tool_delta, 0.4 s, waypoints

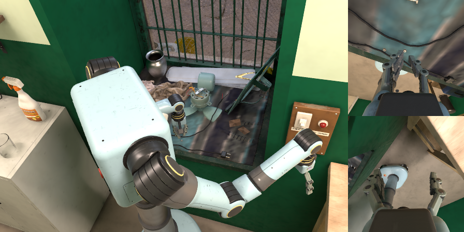R 324 1093 636, 0 100 0, 43 0 -90, 104. L -120 1286 1053, 0 100 0, 100 0 7, 14. Camera 1342, -9 73 67, 99 12 0

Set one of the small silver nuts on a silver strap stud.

R500500500 L496497544499500495500
